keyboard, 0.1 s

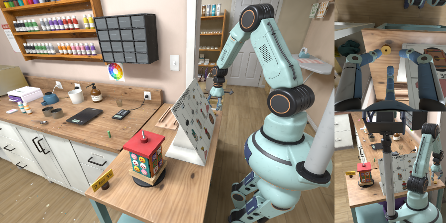R 315 530 986, -1 100 0, -76 0 -65, 46, tips 0 -31 147, 27 16 147, -27 16 147. Base. Camera 603, -2 49 87, 100 5 0

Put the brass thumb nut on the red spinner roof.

> a1 f6 w3 q1
